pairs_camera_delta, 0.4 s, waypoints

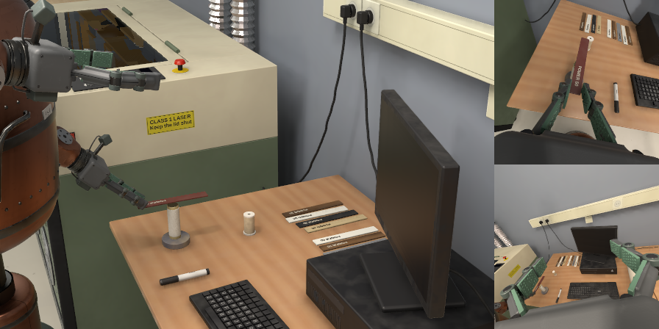R -177 -148 1103, 77 -3 64, 61 32 -72, 138. L -289 91 1863, 68 52 51, 35 38 -86, 26. Camera 994, -3 -91 -41

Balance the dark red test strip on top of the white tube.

R: position x=+0 y=+0 z=+0 | L: position x=+1 y=+9 z=+5 grip=-13
